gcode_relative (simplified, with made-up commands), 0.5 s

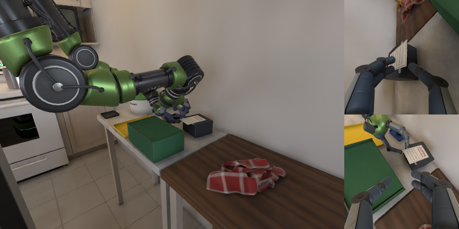R 552 13 174, 41 53 -74, 91 -31 28, 41, tips 0 -29 145, 12 28 147, -12 29 147. L 639 157 87, 62 -71 -33, -49 -2 -87, 28, tips 0 23 146, 12 -22 146, -12 -22 147. Base. Camera 250 -603 436, 39 85 -36, 91 -42 -2

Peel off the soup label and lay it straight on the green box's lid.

T1 G91 G1 X0.0 Y0.0 Z0.0 A0.0 B0.0 C0.0 S40.3
T2 G91 G1 X9.0 Y-28.3 Z-4.0 A0.0 B0.0 C0.3 S28.2
